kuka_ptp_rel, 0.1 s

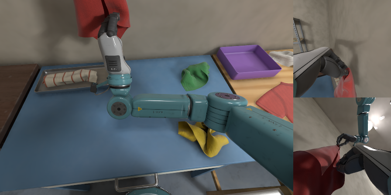R joints 66 4 -84 90 -90 -88 88, 552 42 1091, 95 -11 29, -29 4 96, 0, tips 15 41 125, 23 49 125, 4 49 126. L joints 159 -1 -115 71 90 -104 152, 578 85 1285, 73 4 -68, -4 -99 -10, 0, tips 14 -36 126, 21 -50 126, 4 -51 126. Torso joints 219. Base. Head -6 54. Camera 178 -7 1262, 58 -6 -81, -10 -99 0

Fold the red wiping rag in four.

R: PTP_REL {A1 -0.39, A2 1.32, A3 0.61, A4 2.71, A5 1.70, A6 0.84, A7 -1.06}
R: GRIP(0.5)
L: PTP_REL {A1 0.10, A2 0.16, A3 -0.34, A4 1.55, A5 -0.84, A6 0.13, A7 -1.74}
